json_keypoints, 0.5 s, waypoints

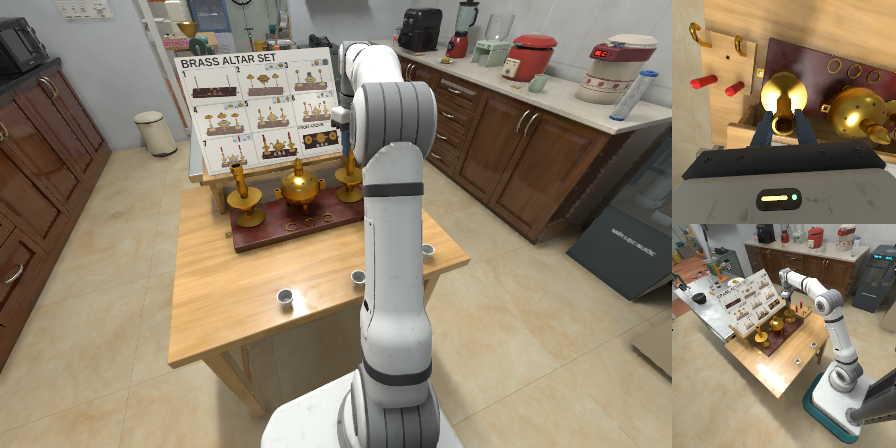R 627 -197 192, 0 0 -100, -28 96 0, 29. Base. Head -23 43. Camera 0 118 550, 67 -29 -68, -39 -92 0
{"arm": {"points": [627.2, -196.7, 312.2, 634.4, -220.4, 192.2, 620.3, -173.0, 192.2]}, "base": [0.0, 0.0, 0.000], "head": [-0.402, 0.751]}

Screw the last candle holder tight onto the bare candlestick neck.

{"arm": {"points": [627.4, -196.6, 311.9, 624.3, -226.2, 191.9, 630.8, -167.2, 191.9]}}
